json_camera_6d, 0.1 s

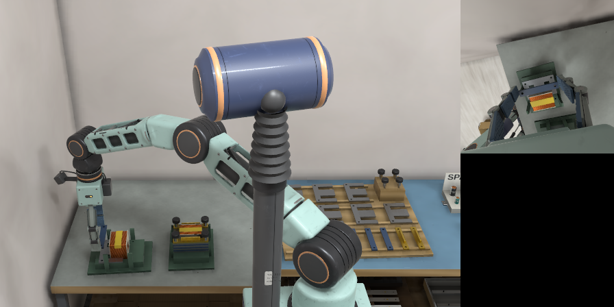R -355 213 1730, 1 86 51, -7 -51 86, 95. Base. Camera 1170, -1 -85 -52
{"arm": {"position": [-0.355, 0.213, 1.730], "rotation": [-0.997, 0.045, -0.058, -0.072, -0.513, 0.855], "gripper": 0.095}, "base": [0.000, 0.000, 0.000]}

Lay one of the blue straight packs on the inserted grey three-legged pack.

{"arm": {"position": [-0.355, 0.213, 1.731], "rotation": [-0.997, 0.042, -0.060, -0.073, -0.514, 0.855], "gripper": 0.086}, "base": [0.000, 0.000, 0.000]}
